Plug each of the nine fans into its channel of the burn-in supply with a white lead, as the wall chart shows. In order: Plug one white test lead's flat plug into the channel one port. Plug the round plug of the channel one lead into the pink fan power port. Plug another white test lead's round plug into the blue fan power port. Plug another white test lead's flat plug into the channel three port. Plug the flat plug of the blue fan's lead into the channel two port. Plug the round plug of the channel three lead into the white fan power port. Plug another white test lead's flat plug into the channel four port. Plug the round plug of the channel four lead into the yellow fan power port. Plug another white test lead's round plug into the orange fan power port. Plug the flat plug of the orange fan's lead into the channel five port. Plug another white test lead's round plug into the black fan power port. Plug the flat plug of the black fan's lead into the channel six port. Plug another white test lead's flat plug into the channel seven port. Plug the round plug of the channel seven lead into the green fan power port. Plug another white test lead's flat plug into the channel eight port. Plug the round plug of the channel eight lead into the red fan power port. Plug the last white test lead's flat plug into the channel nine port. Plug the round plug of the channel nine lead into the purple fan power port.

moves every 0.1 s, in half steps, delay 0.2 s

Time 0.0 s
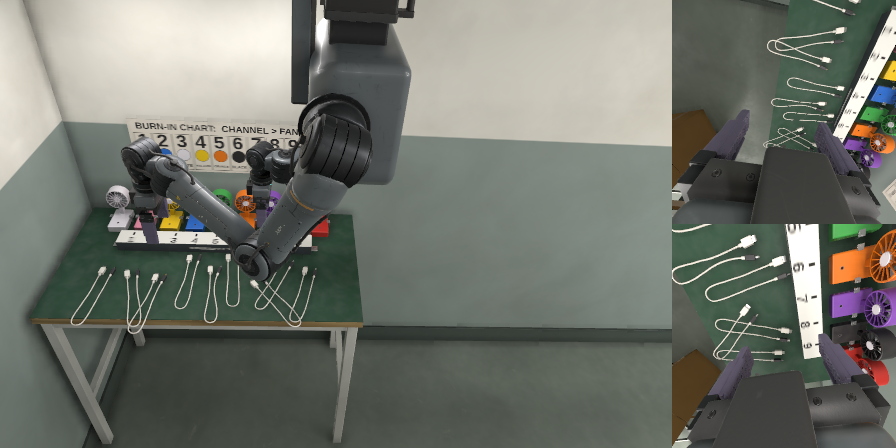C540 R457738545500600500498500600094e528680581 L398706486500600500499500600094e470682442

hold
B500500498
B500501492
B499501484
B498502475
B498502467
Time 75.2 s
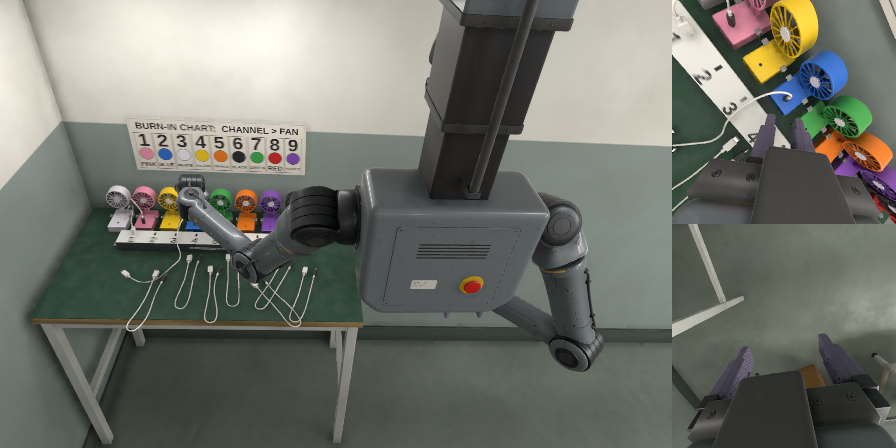C540 R616784490500600500600500505094e655727420 L395758569482586547568476569026e461721476

L501500478507476476500
L499500479505476477500
L497500480505478477500
L497498480507478478500
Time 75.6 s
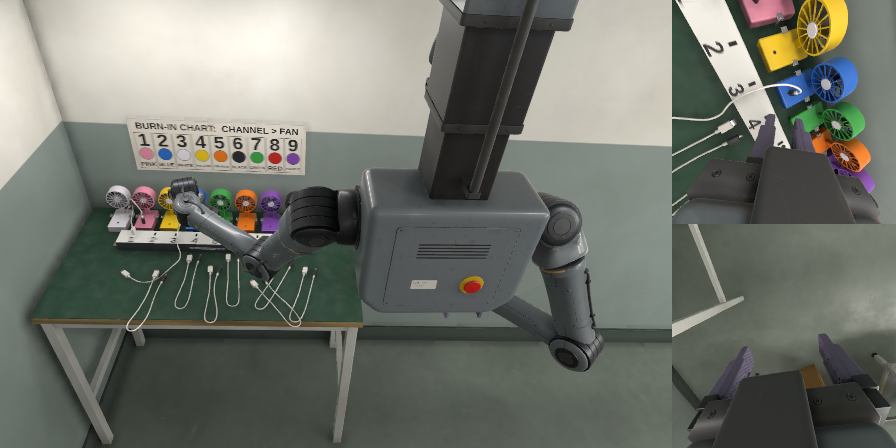C540 R616784490500600500600500505094e655727420 L395758564488586549551463577026e467721480

L497500480507476478500
L495500480505476477500
L493500481505478477500
L491500482507478476500
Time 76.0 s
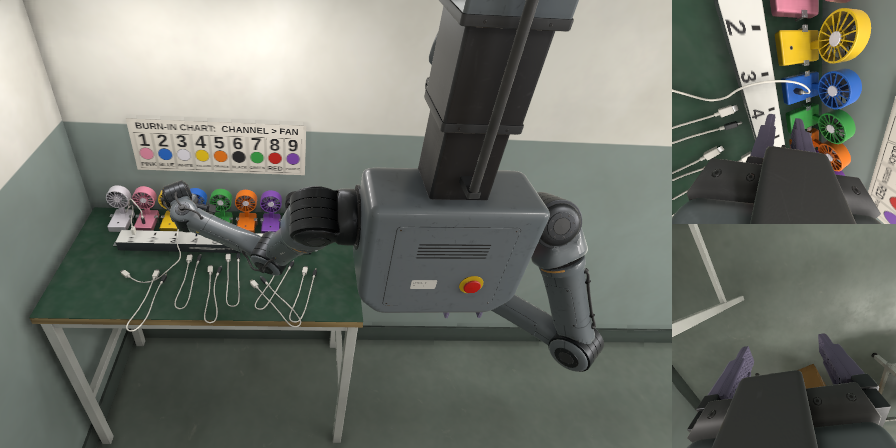C540 R616784490500600500600500505094e655727420 L395758559495585552526451583026e471720484

L491502480507476476500
L491500480505476477500
L489498481505478477500
L487498481507478478500
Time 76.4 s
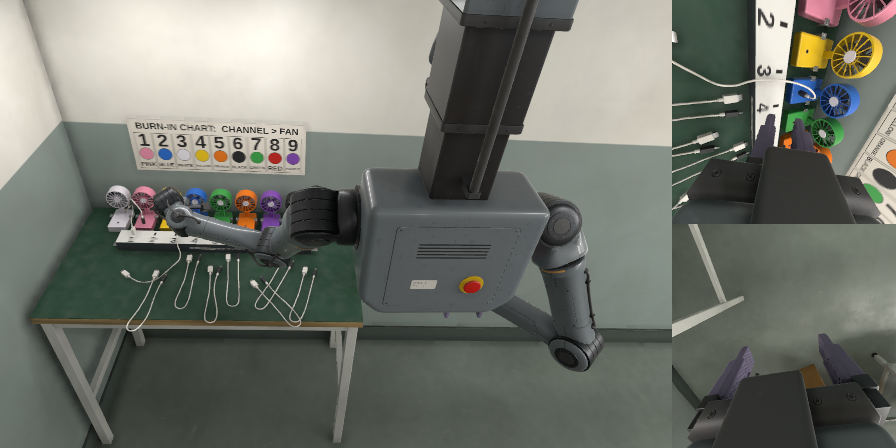C540 R616784490500600500600500505094e655727420 L393758555501583556501444583026e472718488

L484498480507478478500
L484500480505476477500
L483498481505476477500
L481500481507478476500
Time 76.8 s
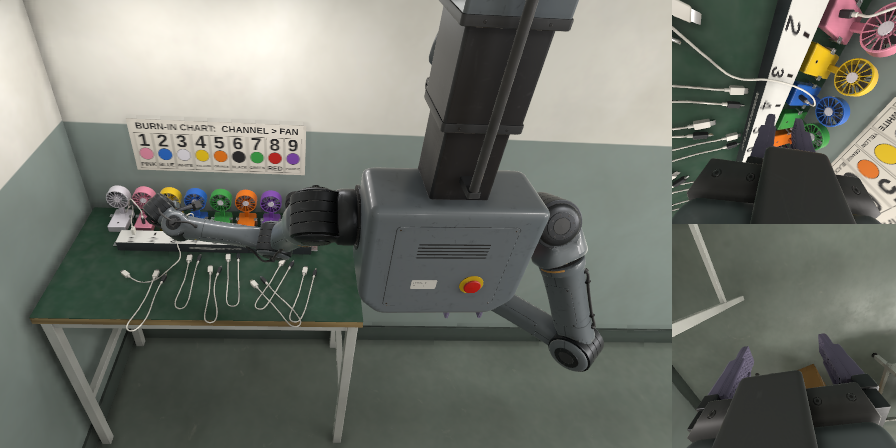C540 R616784490500600500600500505094e655727420 L391757550505579561477442578026e472715491

L479500482507478476500
L476498481505476479500
L474498482505476477500
L475500483507478476500
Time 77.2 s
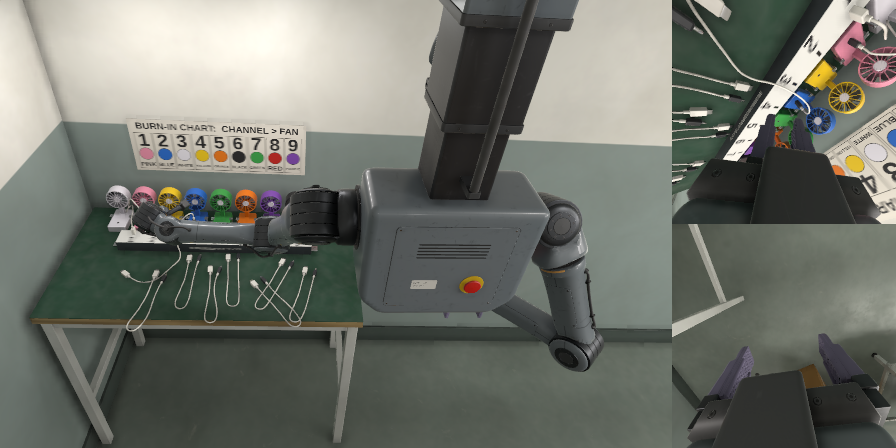C540 R616784490500600500600500505094e655727420 L386757546508575566453445569026e469712493

L478498485505482483500
L485498488502488489500
L492500494502494493500
hold
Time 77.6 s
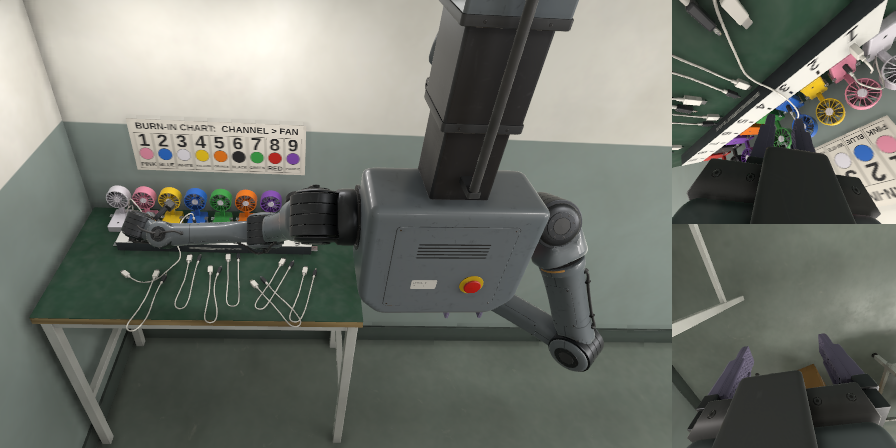C540 R615784490500600500600500505094e655727420 L381757543509571570434451557026e465710494

hold
hold
L497500492501494496500
L494502483503488490500
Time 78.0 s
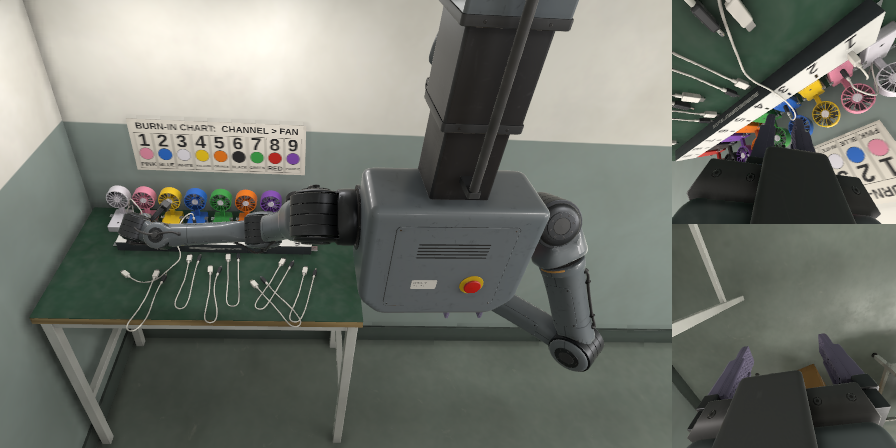C540 R616784490500600500600500505094e655727420 L380757542509570571431453555026e463709493

L489504476504484486500
L486508473504482482500
L486512473505480479500
L488514472507478478500
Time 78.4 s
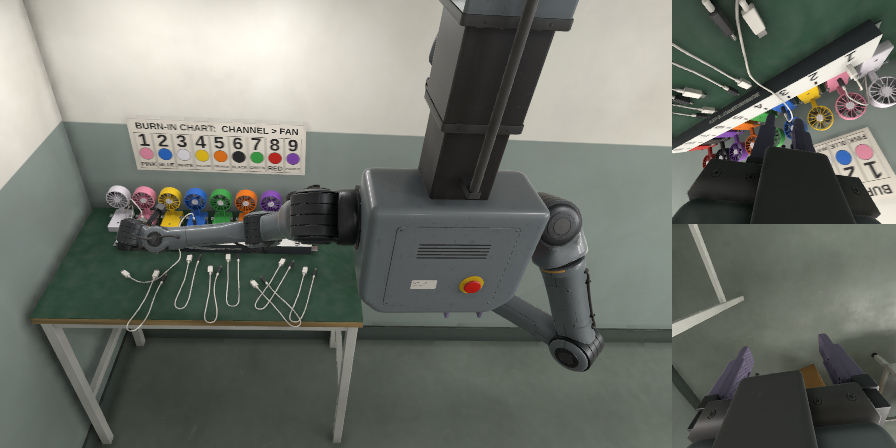C540 R616784490500600500600500505094e655727420 L378757538508567573422458547026e463709494

L489518474505478479500
L490520478505478479500
L489522481505478479500
L490524482505480479500
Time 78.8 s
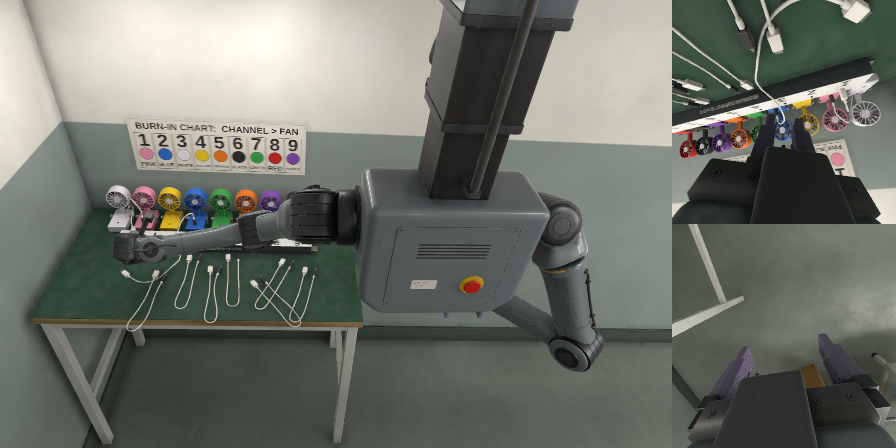C540 R616784490500600500600500505094e655727420 L375761532506563578410470531026e460708493

L490526482505480479500
L492528484505478479500
L493534487505478479500
L493540492504480482500
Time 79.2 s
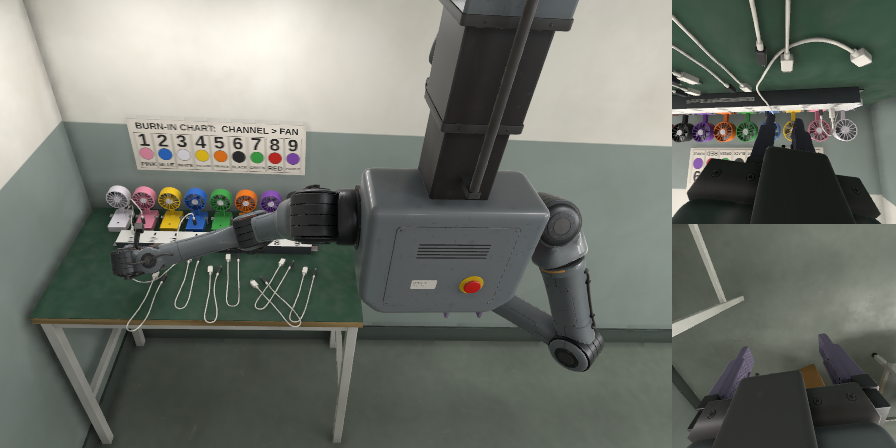C540 R616784490500600500600500505094e655727420 L373767528503558581402485515026e457707491

L495534493503484484500
L495524493502488489500
L497514497502492493500
hold
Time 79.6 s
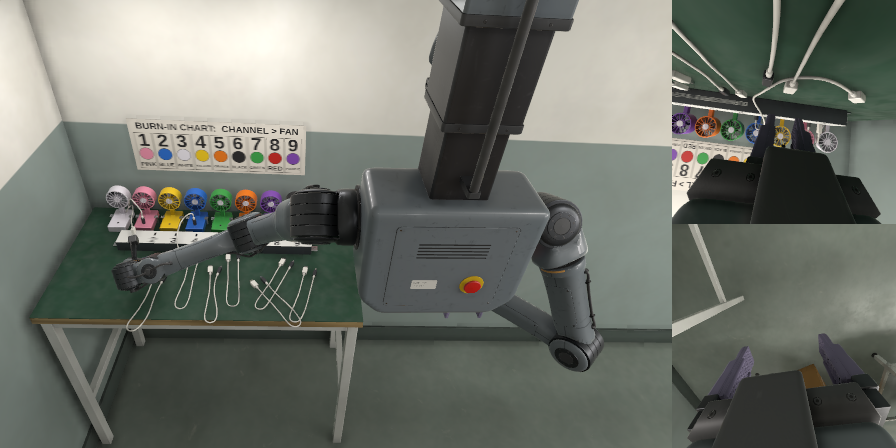C540 R616784490500600500600500505094e655727420 L372774526499555584400498500026e455708489

hold
hold
L499510496499506503496
L499522490499510503500
L499526490500508500500
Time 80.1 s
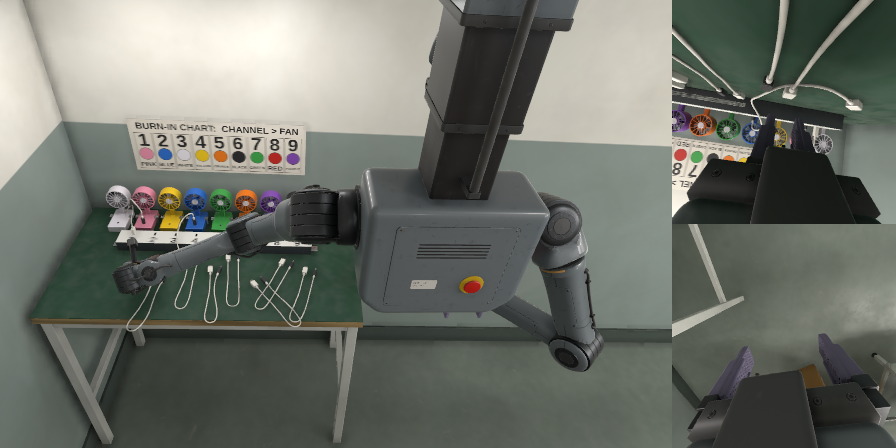C540 R616784490500600500600500505094e655727420 L371775526498554584400500498026e454708488

L500526494500506500506
L499524498500504500500
L500522500
L500512500
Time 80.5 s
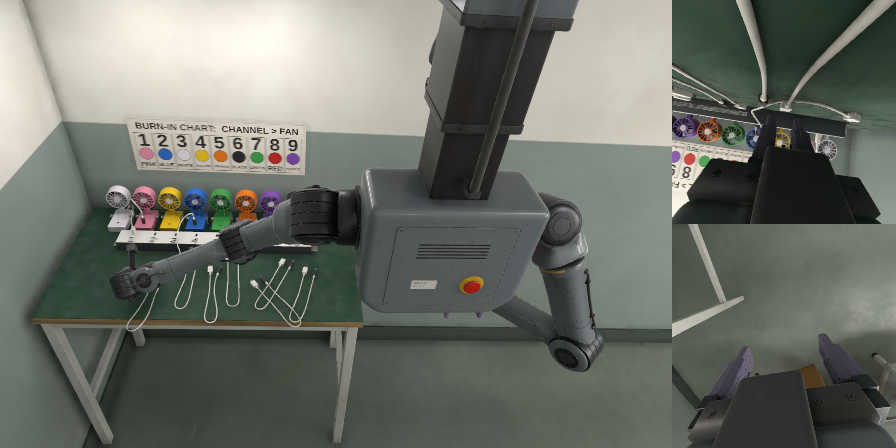C540 R616784490500600500600500505094e655727420 L371781524503555584400499504022e450709482

hold
hold
hold
L500502500
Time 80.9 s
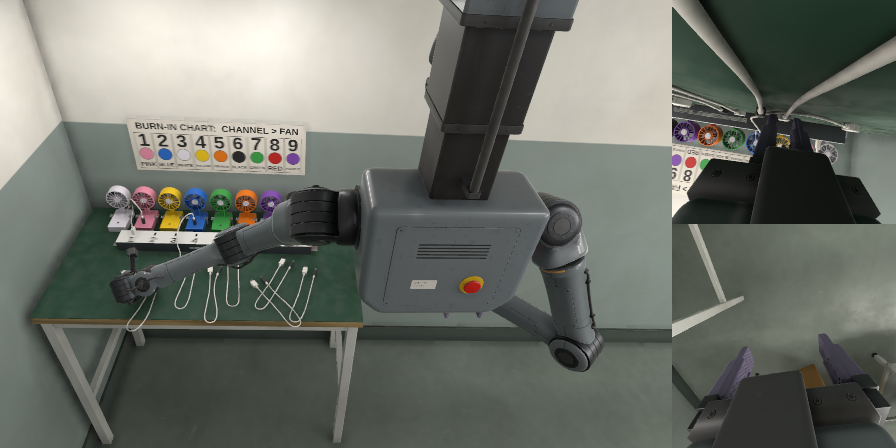C540 R616784490500600500600500505094e655727420 L371784524504555584400499505022e448710479

hold
L500500500
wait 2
L500500500500500500478
hold
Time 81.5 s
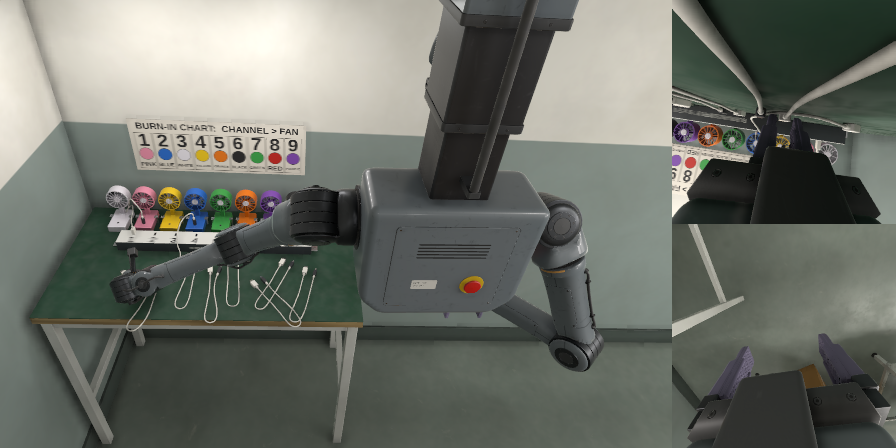C540 R616784490500600500600500505094e655727420 L371784525504555584400499505022e448710479

hold
hold
hold
hold
hold
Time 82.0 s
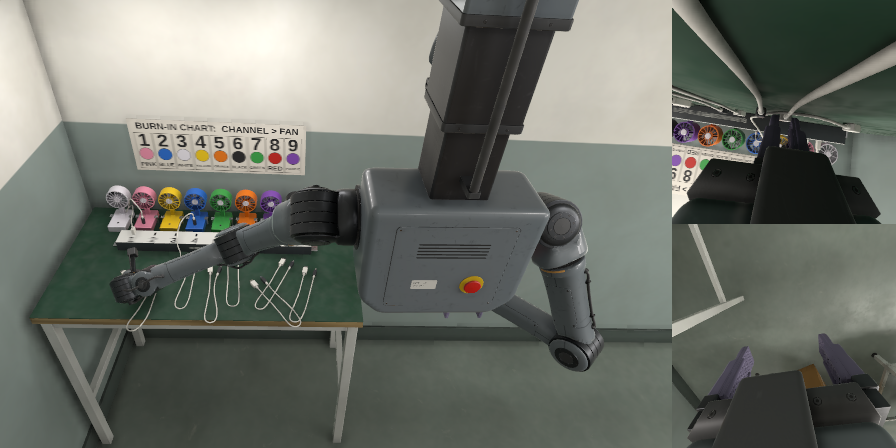C540 R616784490500600500600500505094e655727420 L371784525504555584400499505015e448710479

hold
L503494501494496500500
L505484502487490500500
L511476507481486500500
L512470509477482500500e570514543
L514472510477478495500
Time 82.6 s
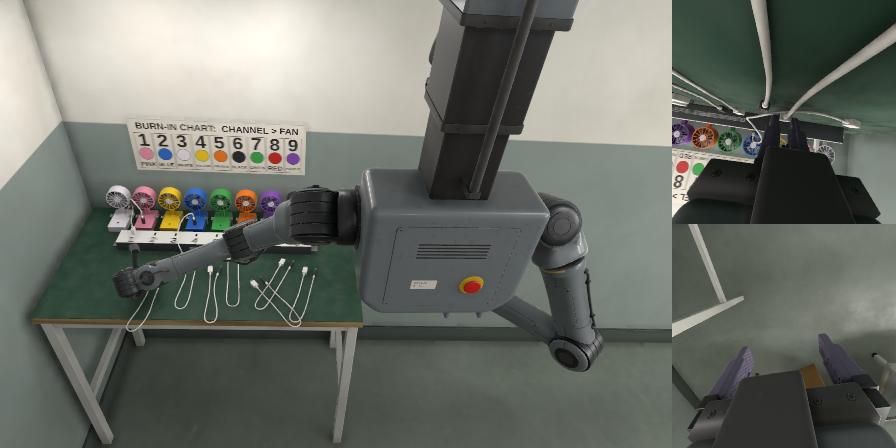C540 R616785490500600500600500505094e655727420 L372781525499560580400499500015e453710484

L517480511480476492500
L517484513482476491500
L520486514481476490500
L524488513481474490500
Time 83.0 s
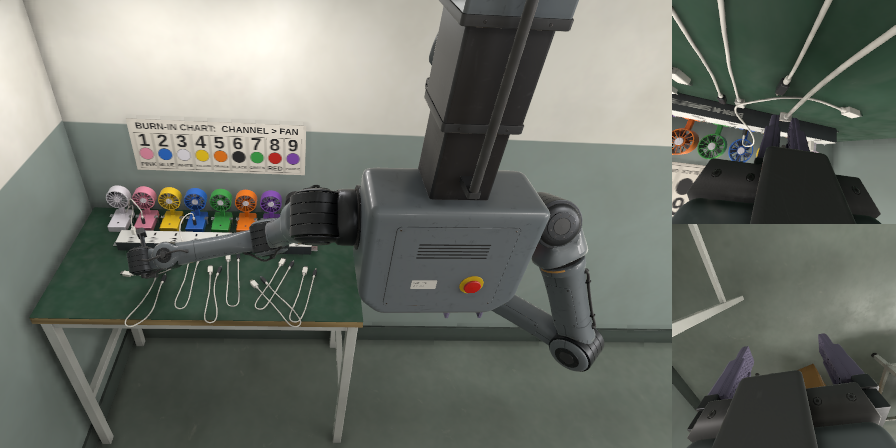C540 R616785490500600500600500505094e655727421 L375776527491572569401502485015e468713491

L524488515481474490500
L524488515480476490500
L524488515480476490500
L524490515481476490500
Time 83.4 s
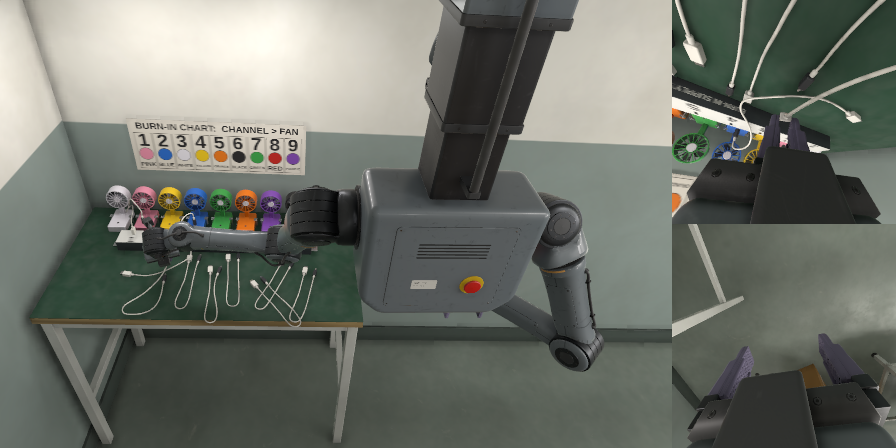C540 R616784490500600500600500505094e655727421 L381773530484583553407506463015e477718490

L525492517481476490500
L522492515481476490500
L520492514481476490500
L519494512481476488500
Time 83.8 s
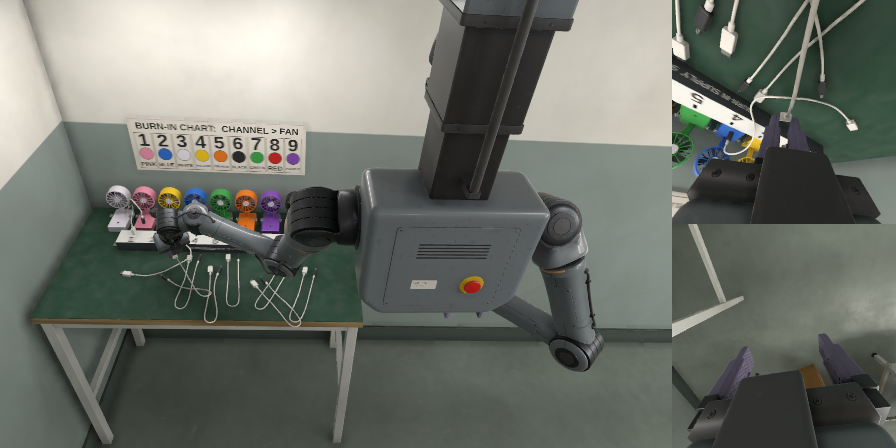C540 R616784490500600500600500505094e655727421 L386771534482591537417506445015e479723484

L517494513481476488500
L513494512481476490500
L508494512481478490500
L505494513483490493500
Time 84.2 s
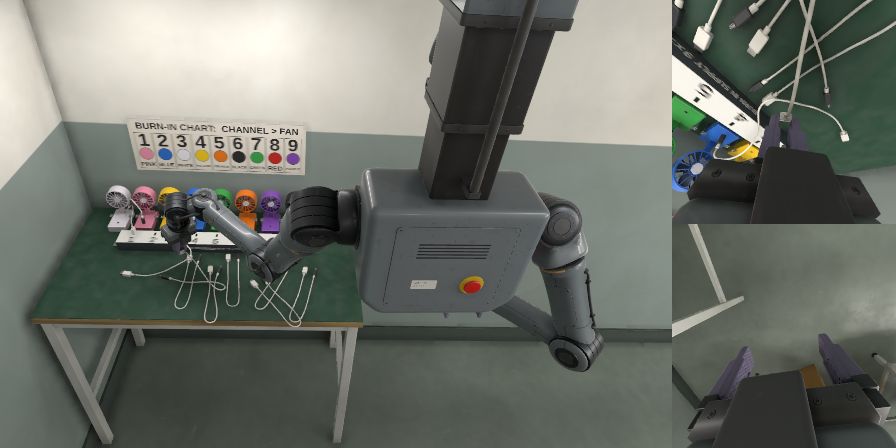C540 R616784490500600500600500505094e655727420 L390769537484597520429503430015e470723480

L502494512484504497500
L501496510485516501500
L498496511488526502500
L496496514490530501500e491494499
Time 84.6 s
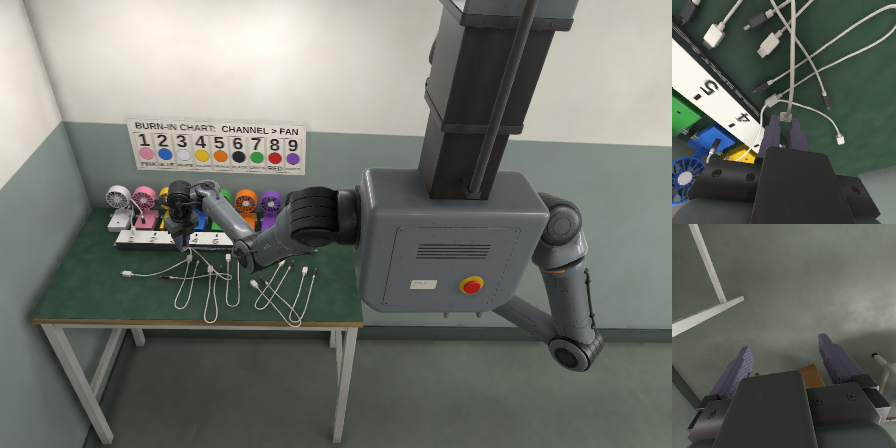C540 R616784490500600500600500505094e655727420 L391768539487599506432496427015e461717481

L496496514491532503500
L496496514491532503500
L495496515489530504500
L493496515489530504500
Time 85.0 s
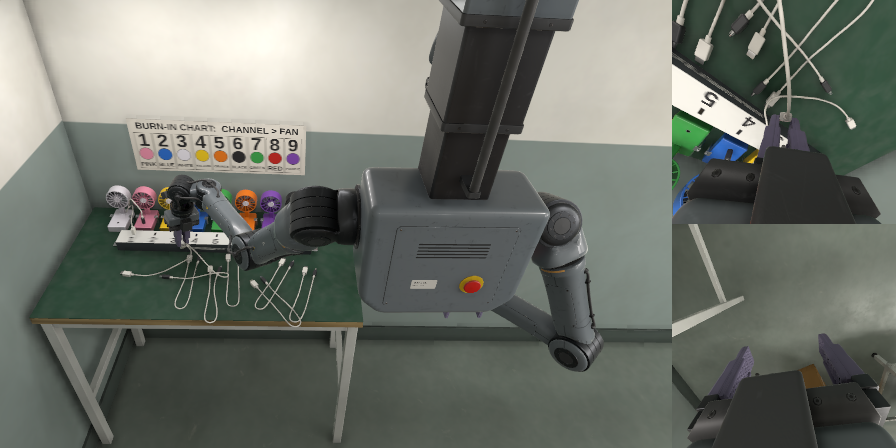C540 R615784490500600500600500505094e654726420 L390768542486599500417488445015e458716481

L492496513491532503500
L494496513491530503500
L494498513489530504500
L494498513489530504500
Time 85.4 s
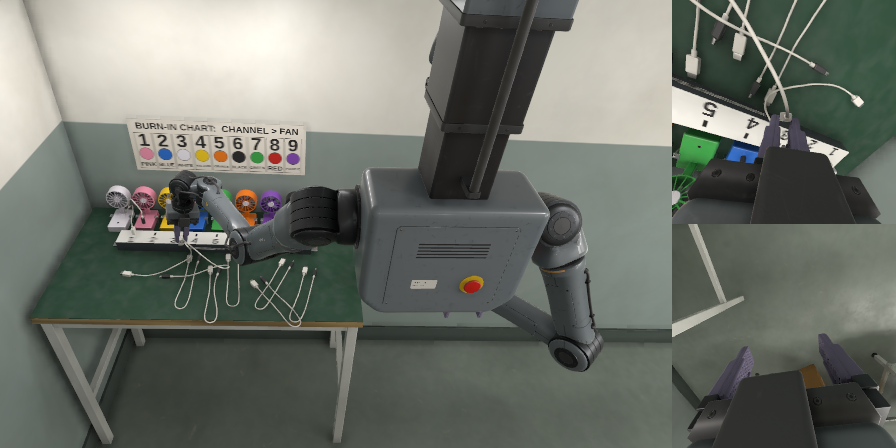C540 R616784490500600500600500505094e654726420 L389767545483598496407482468015e456713483

L491496512491532503500
L491498512491532503500
L493498511489530504500
L495498510489530504500
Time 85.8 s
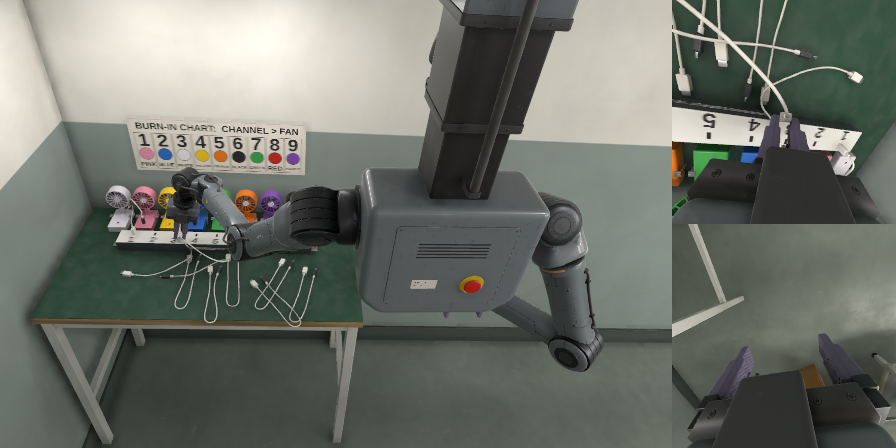C540 R616784490500600500600500505094e654726420 L387766548478597492403478493015e455711484

L493498509491530503500
L490498508491530503500
L490498508489530504500
L490500508489530504500
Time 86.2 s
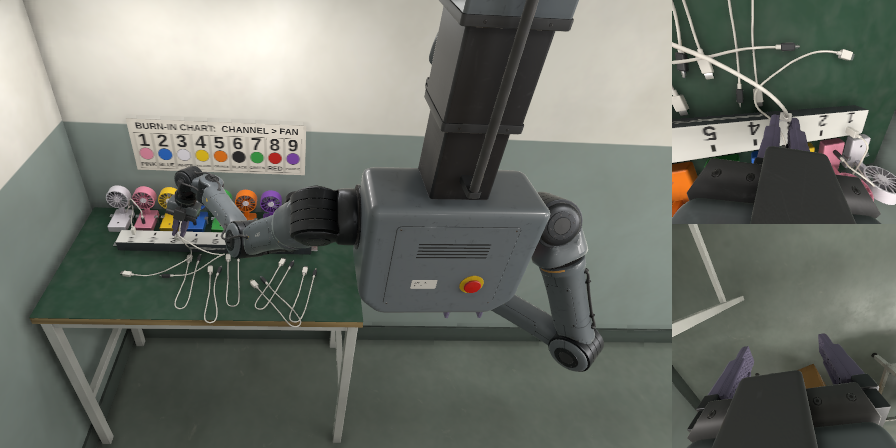C540 R616784490500600500600500505094e654726420 L386766550473596490405475518015e454710485

L490502508489532504500
L487502507488532502500
L485500505488530502500
L485500505491530503500
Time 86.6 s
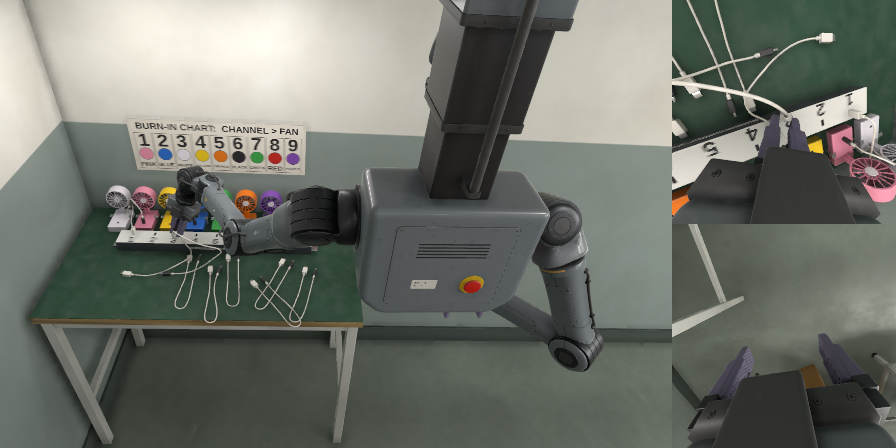C540 R616784490500600500600500505094e654726420 L384766552468594488413476543015e452709485

L485500505491530503500
L486502503489530504500
L485502505489532504500
L485504505489532504500
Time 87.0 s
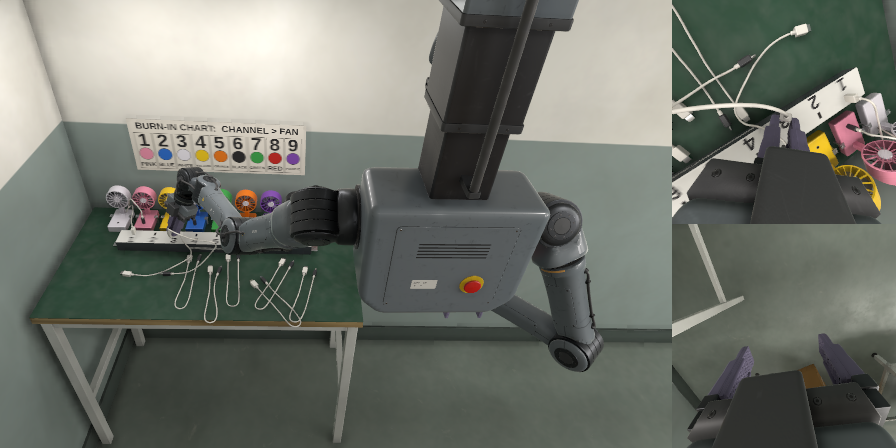C540 R616784490500600500600500505094e654726420 L380766553463592488426478564015e451707485

L485504505491530503500
L487502507491530503500
L488502508489530504500
L490504508489530504500
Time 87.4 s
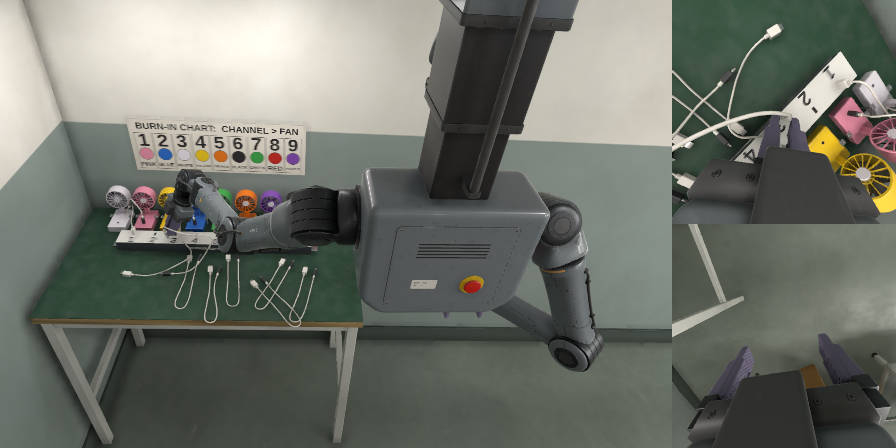C540 R616784490500600500600500505094e654726420 L377767554457590490444482581015e449707484

L491504510489530504500
L493506509489530504500
L496504514490532501500
L500508519490532501500
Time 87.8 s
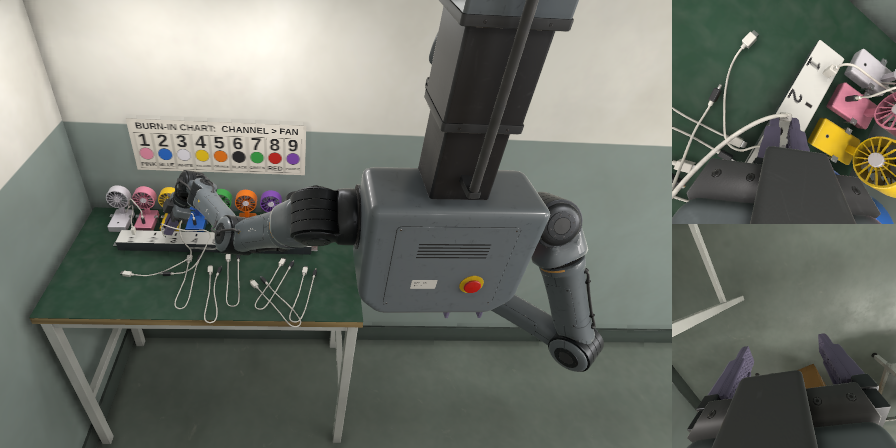C540 R616784490500600500600500505094e654726420 L375768556452588493465489593015e448706483

L502514525489530504500
L507516527489530504500
L514512527491528503500
L528508518494516502500
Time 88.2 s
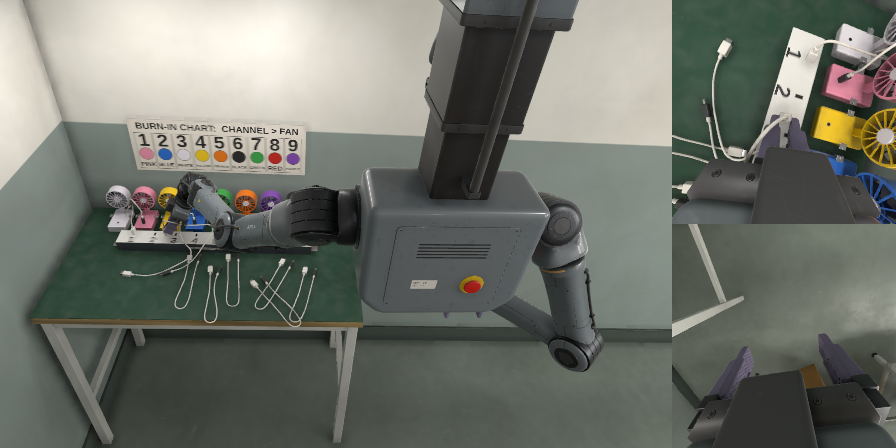C540 R616784490500600500600500505094e654726420 L375770560449586497489497599015e447704485

L538504510
L527502503
hold
hold
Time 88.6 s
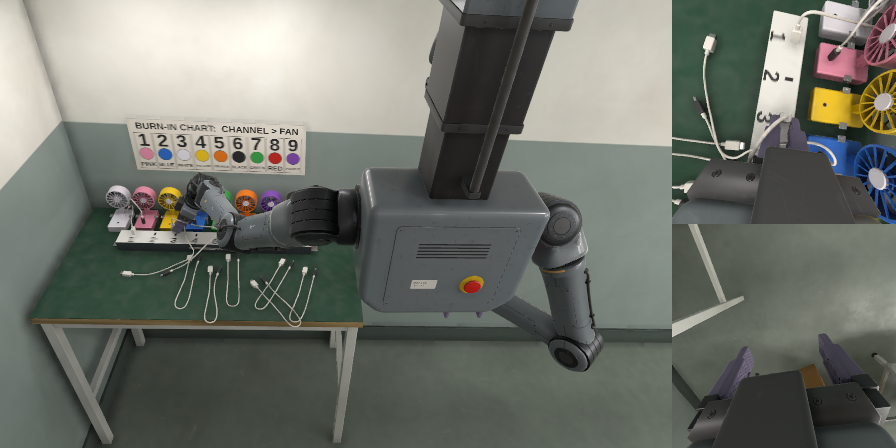C540 R616784490500600500600500505094e654726420 L381772564448585499499501600015e449706485

hold
hold
hold
L502502499500502500500
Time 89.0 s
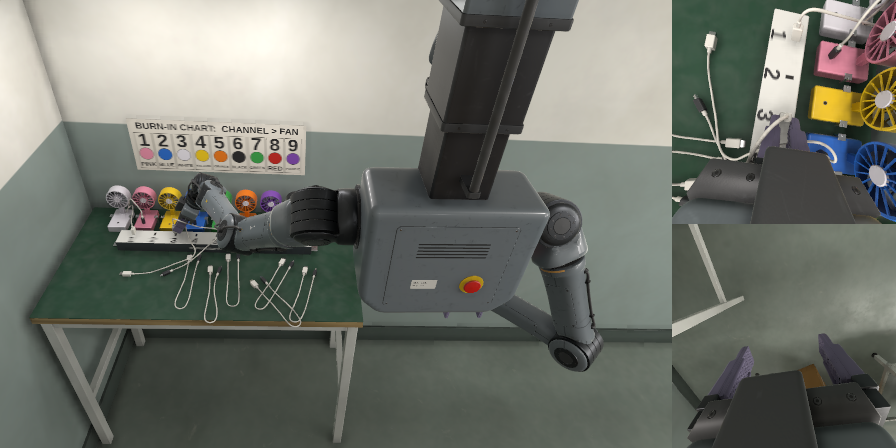C540 R616784490500600500600500505094e654726420 L381772564448585499499501600015e449706485

L502506499
L502508499
L503506501502500499500
L503506501
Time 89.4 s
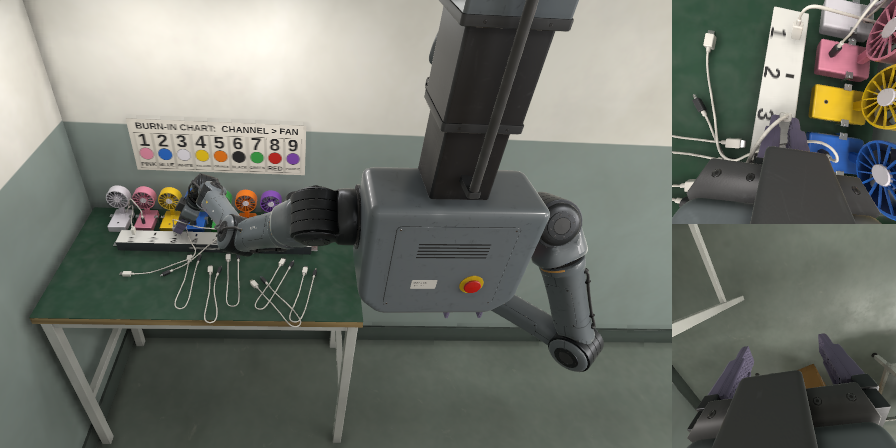C540 R616784490500600500600500505094e654726420 L382773564448585499500501600015e449707484

L502508499
hold
hold
L502508499
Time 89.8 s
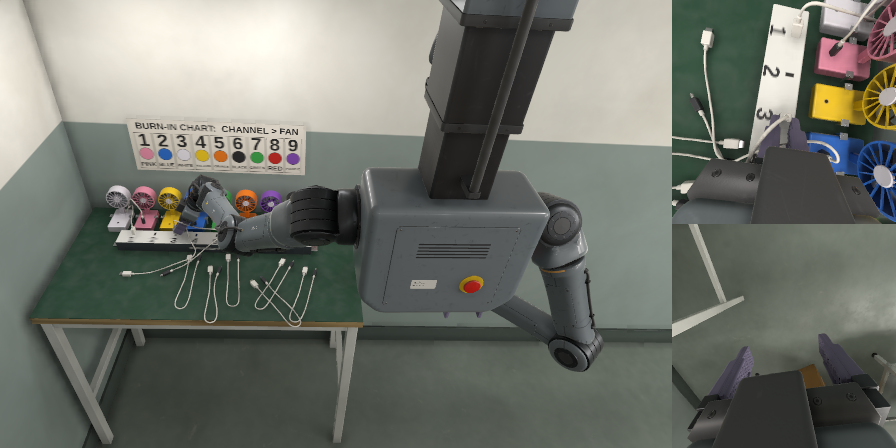C540 R615784490500600500600500505094e654726420 L382773564448585500500500600015e449707484

L502512499
L502514499
L502514499
L502516499
L502518499
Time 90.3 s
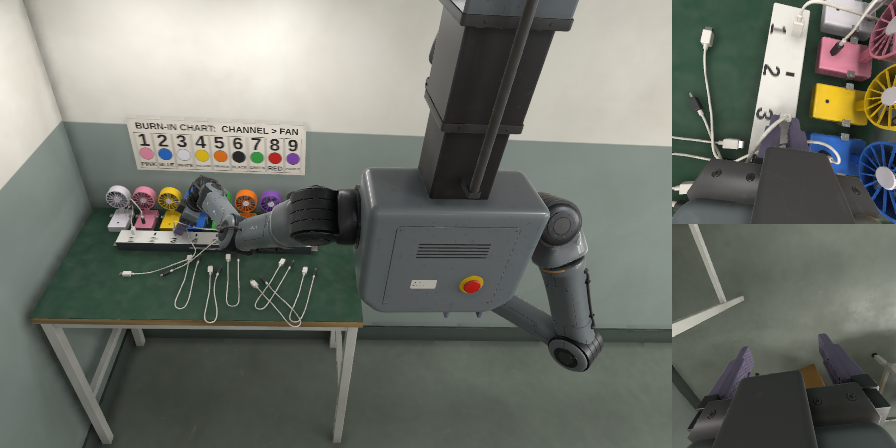C540 R615785490500600500600500505094e654726420 L382774564447585500499500600015e450707485

hold
hold
L502508499
L502504499
L502500499
